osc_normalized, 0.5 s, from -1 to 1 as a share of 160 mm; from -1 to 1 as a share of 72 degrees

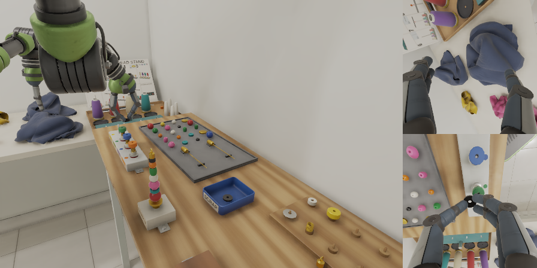R 500 45 119, 0 1 -100, -80 60 0, 8, tips 0 -12 144, 12 13 146, -12 13 146. L 521 467 148, 49 27 -83, -80 -25 -55, 126, tips 0 75 145, 12 -74 147, -12 -74 147. Base. Camera -157 -542 419, 84 37 -40, 41 -91 1

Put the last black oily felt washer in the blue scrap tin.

[-0.238, -0.702, -0.036, 0.000, 0.002, -0.107, 1.00, 0.000, 0.000, 0.000, 0.000, 0.000, 0.000, 0.000, 0.000, 0.000, 0.000, 0.000, 0.000, 0.000, 0.000, 0.000, -1.00, 0.000, 0.000, 0.000, 0.000, 0.000, 0.000, 0.000, 0.000, 0.000, 0.000, 0.000, 0.000]
